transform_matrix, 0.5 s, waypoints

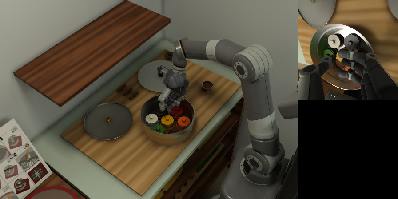R 524 -116 114, 7 31 -95, -20 -93 -32, 18, tips 0 -50 177, 30 -17 152, 0 -9 164, -30 -16 152. Base. Camera 4 872 1321, 37 -58 -73, -86 -50 -4
matrix: 0.978 -0.198 0.068 0.524 -0.209 -0.928 0.309 -0.116 0.002 -0.316 -0.949 0.114; gripper: 0.018; thumb: 0.000 -0.050 0.177; index: 0.030 -0.017 0.152; middle: 0.000 -0.009 0.164; ring: -0.030 -0.016 0.152
base: 0.000 0.000 0.000

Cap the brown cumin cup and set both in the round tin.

matrix: 0.787 -0.584 0.197 0.570 -0.616 -0.746 0.252 -0.210 0.000 -0.320 -0.948 0.131; gripper: 0.019; thumb: 0.000 -0.048 0.176; index: 0.030 -0.016 0.152; middle: 0.000 -0.004 0.167
